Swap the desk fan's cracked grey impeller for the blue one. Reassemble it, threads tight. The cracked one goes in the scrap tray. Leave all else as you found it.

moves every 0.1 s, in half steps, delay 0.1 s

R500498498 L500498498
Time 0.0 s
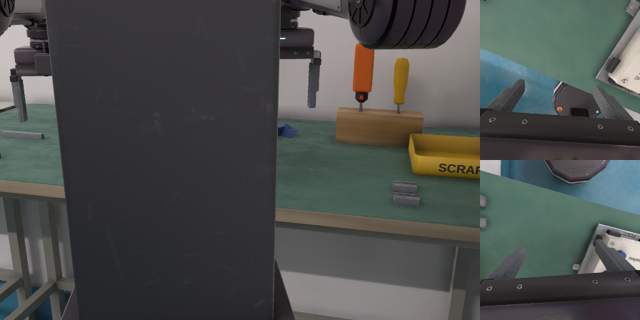C518 R514545468500600500400500491110e539499381 L415554481500600500600500509110e425497391

B502501499
B508505495
B515510489
B523515484
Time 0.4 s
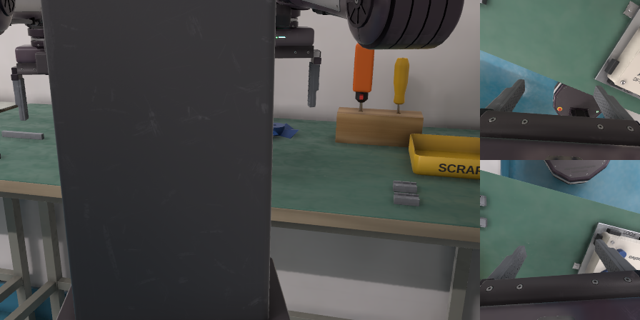C518 R514545469500600500400500492110e538499382 L415554483500600500600500508110e425497393

B530520480
B537524477
B542526473
B546528470
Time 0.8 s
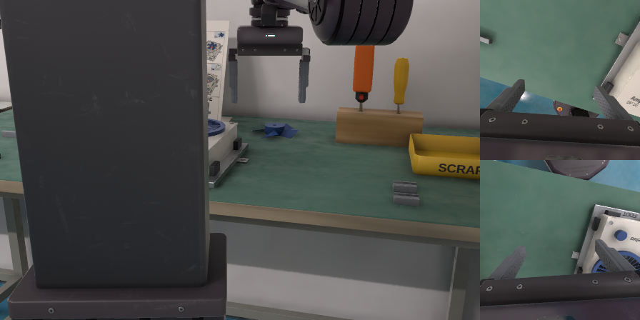C518 R510545481500600500400500499110e530499392 L413554502500600500600500501110e417497409

R502500496 B548530468
B550531467
B551532466
B551532466
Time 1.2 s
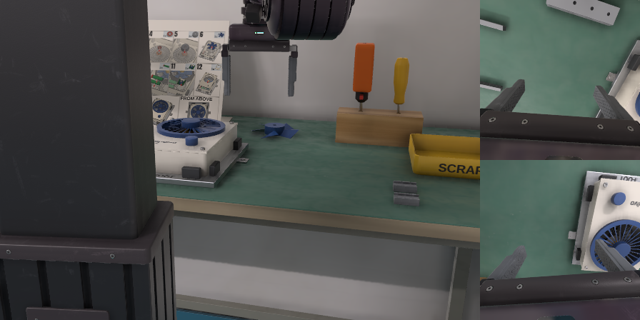C518 R507545499500600500400500509110e518499407 L412554529500600500600500491110e408497435

B549531468
B546529470
B542526472
B537523476
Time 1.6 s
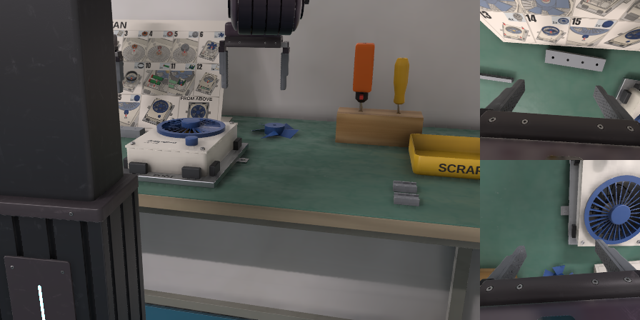C518 R505545517500600500402500518110e507499424 L414554556500600500598500482110e400497463

B531520480
B524515484
B516510489
B509506494
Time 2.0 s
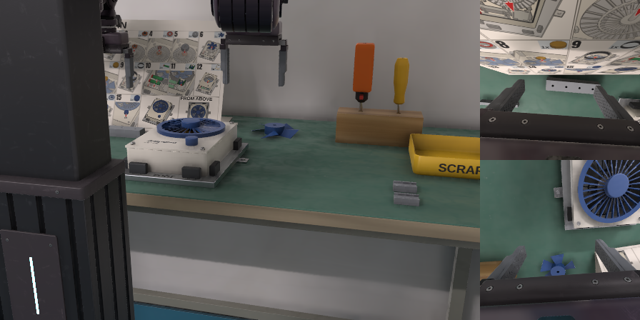C518 R506545527500600500403500524110e501499436 L416554571500600500597500476110e397498482

hold
hold
hold
hold
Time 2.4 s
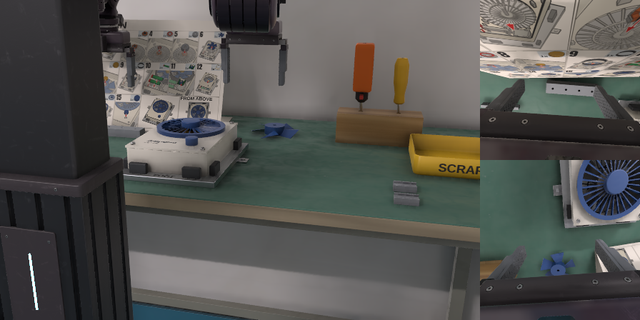C518 R506545528500600500403500525110e500499437 L417554573500600500597500475110e396498485

hold
hold
hold
hold
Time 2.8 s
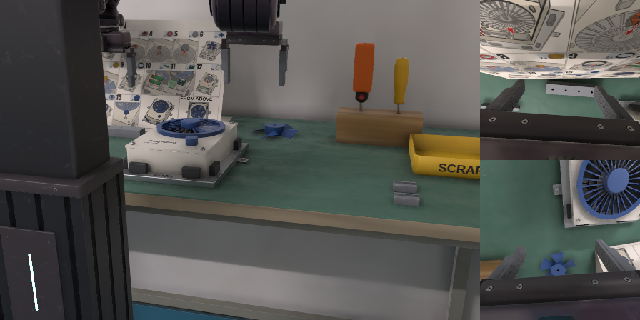C518 R506545528500600500403500525110e500499438 L417554574500600500597500475110e397497485

hold
R484502473508490501460 L522496474500504500460
R466506448518482503460 L546494448500508500460
R457506431524476502460 L561490429500510500460
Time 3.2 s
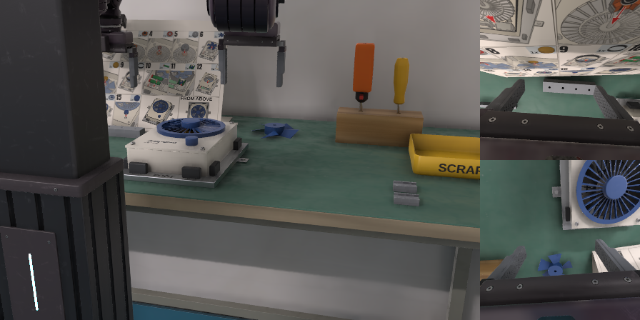C518 R503546525499600504402498520110e500499434 L420554570500600500596500473110e397498483

R454504425524474504500 L568488421500510500500
R452506425524474504500 L572490420500512500500
R453508431524474504460 L572492422500512500460
R453508435524474504460 L572494422500512500500
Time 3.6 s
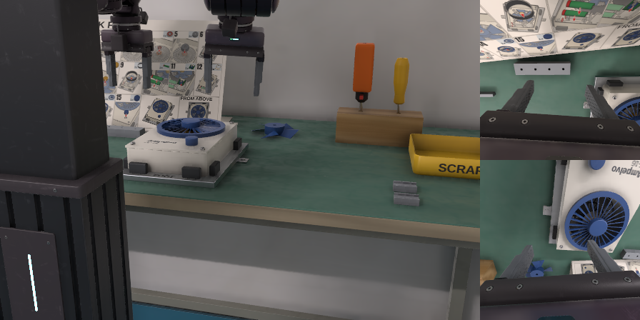C518 R493547508494597522400494500078e499493409 L435552553500600500594500465074e395499474

R453510437524474504460 L570494422500512500500
R460516443524476504460 L570492420500512498500
R466524454522478504460 L572490420498512498500
R475540468516482503472 L572490420498512500500
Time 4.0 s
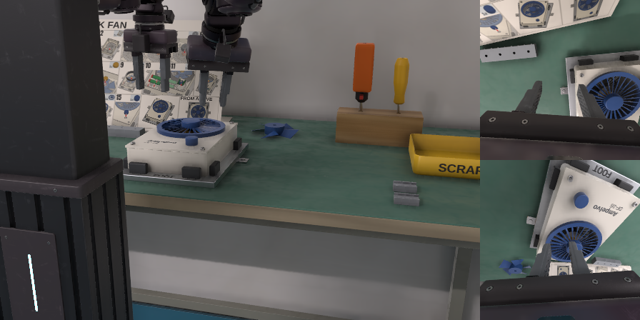C518 R485550497486592536402493482028e510480391 L450550538500600501591501458055e392500469

R485548481512488501500 L570492422500512500500
R491530493508494501500 L566500425500514500500
R496510496 L563510429500514498500
L546528446498510498500
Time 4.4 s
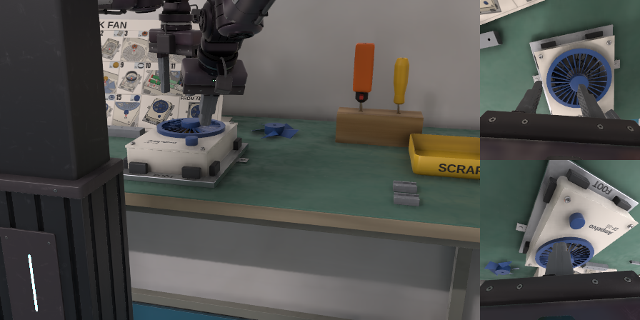C518 R481558492481588543405493471000e514477388 L468550519499600501585501448055e392499470

L525540466498506498500
L511528485500504498500
hold
L498500498
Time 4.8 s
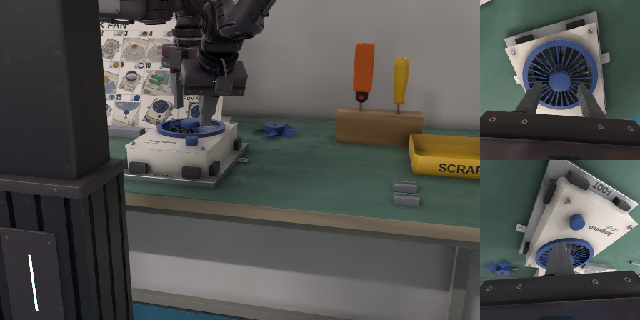C518 R481558492481588543405493471000e515476388 L473556513500600500583500444055e394499469

R498498498
hold
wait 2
R496498498 L496498498
hold
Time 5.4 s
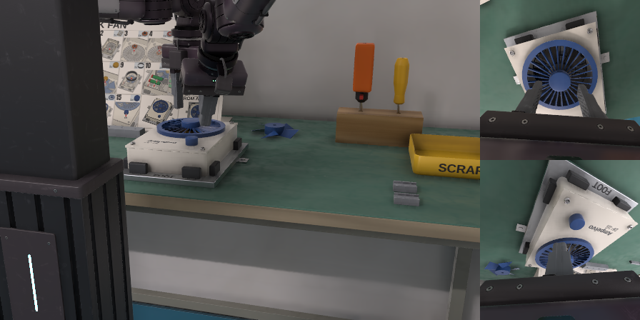C518 R481558492481588543404493471000e515476387 L473556513500600500583500444055e394499469

R498498498
hold
hold
R498520498 L500518498
R498538496 L500536498
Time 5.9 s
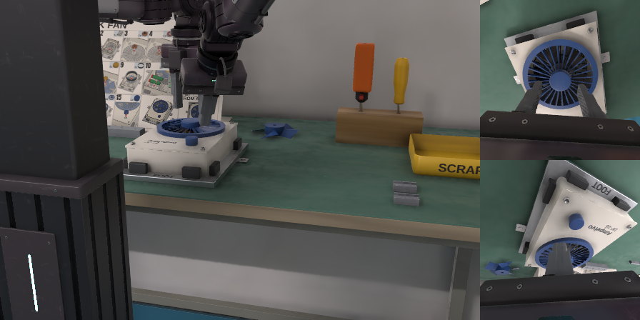C518 R481558492481588543404493471000e515476387 L473556513500600500583500444055e394499469

R498534498 L498536498
R500522498 L498526498
R498518498 L498514498
R498516498
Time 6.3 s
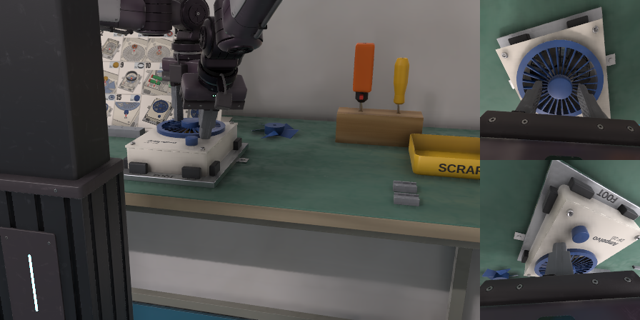C518 R481565492481588543404493471000e514478389 L473563513500600500583500444055e395499469

R498514498
L498500500500500500460
L498500502500500500460
L498500502500500500460
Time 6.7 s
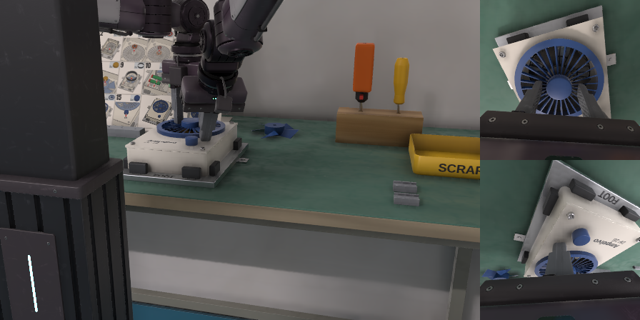C518 R481565492481588544404494471000e514478389 L473564513500600500583500444055e395499469

hold
hold
L500498500500500500460
L500498500500500500490
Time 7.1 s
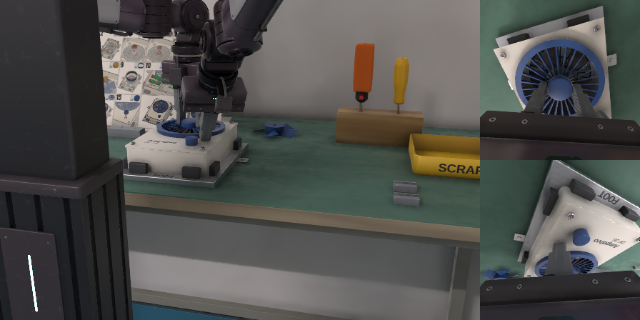C518 R481565492481588544404494471000e514478389 L473564513500600500583500444038e395499469

L500498500500500500490
L500498500500500500490
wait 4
L502494500
L502490500
L502484500
L500482500
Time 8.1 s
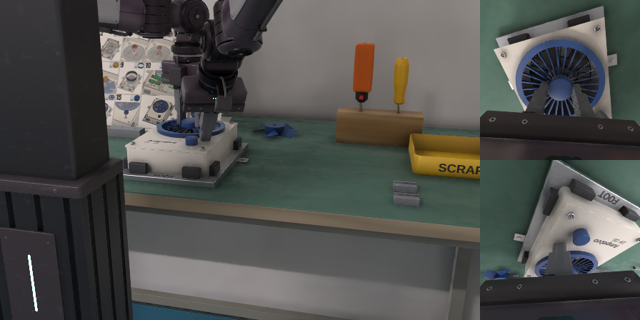C518 R481565492481588544404494471000e514478389 L473564513500600500583500444037e395500469

L498488500
L498490500
L498494500
hold
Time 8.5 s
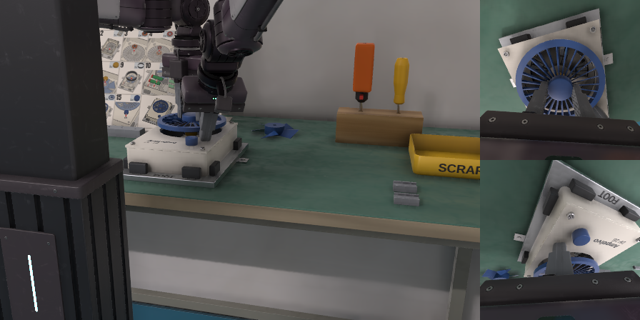C518 R481565492481588544404494471000e514478389 L473560513500600500583500444037e395499469

hold
hold
hold
L498500502
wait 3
L484476505500488500500
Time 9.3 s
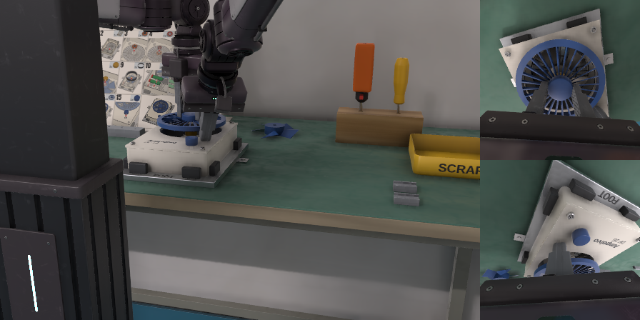C518 R481565492481588544404494471000e514478389 L473560513500600500583500444037e395499469

R498510498494498498500 L463456511500478500500
R498488498483498493500 L435468517500476500500
R498466500475500490540 L411492523500476500500
R490462525471500486540 L400502524500476500500
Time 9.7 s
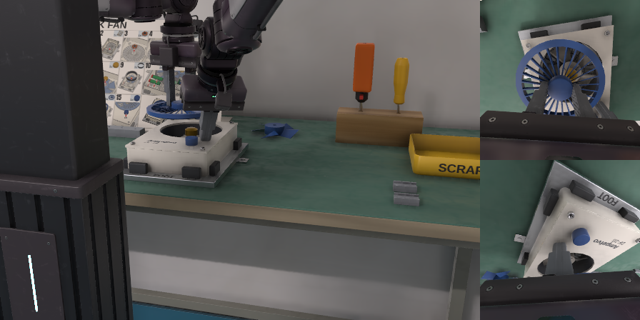C518 R481565492483590539405494471000e514479390 L465554515500600500590500455037e389500467

R477478546467498486540 L399502522500476500500
R471494566467498486540 L400502524500476502500
R470502577467498485530 L400504526500474502500
R475504570471500486500 L404504525500476500500
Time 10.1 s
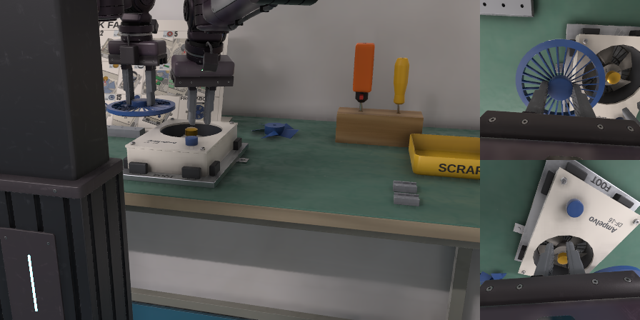C518 R478559499491598520404497471019e511491407 L446555520500600500596499471037e380498457

R480502552479500490500 L408502523500478500500
R488500525488500495500 L423502516502480502500
R496498504 L445500510502486502500
L472500504
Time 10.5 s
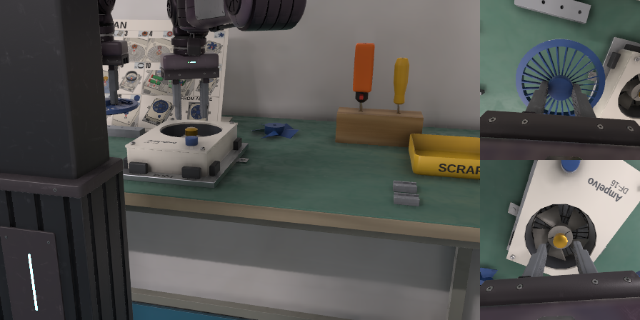C518 R473560513500600501404500471042e506499429 L425555526501600499599499488037e380495447

L494500498500498500500
hold
hold
hold
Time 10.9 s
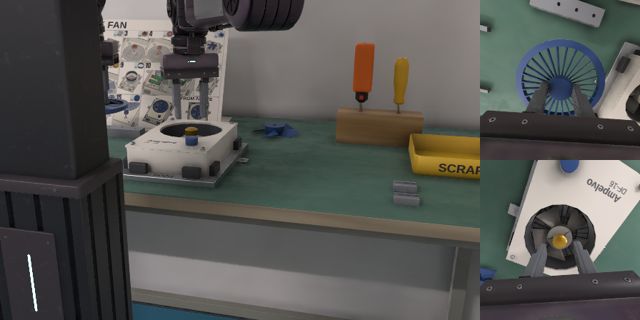C518 R473560513500600500404500471042e506499429 L420556527500600500600500493037e381495445

L500498498
hold
R502500498 L502498496
R502500498 L502498496
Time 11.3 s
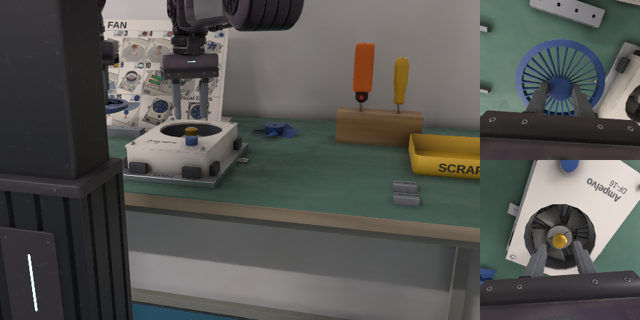C518 R473560513500600500404500471042e506499429 L420556527500600500600500493037e381495445

hold
hold
R500520498
R500540500
R500540500
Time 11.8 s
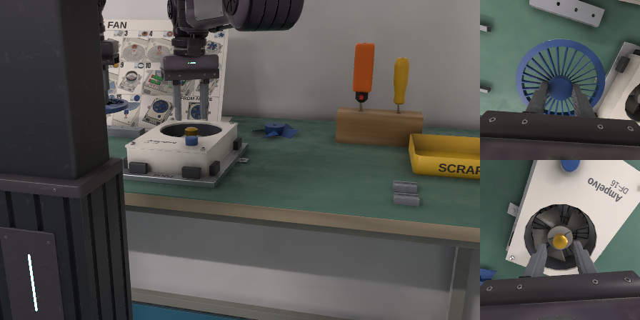C518 R473562513500600500404500471042e506499429 L420555526500600500600500493037e380495445

R500528500
R500514500
R500504498
hold
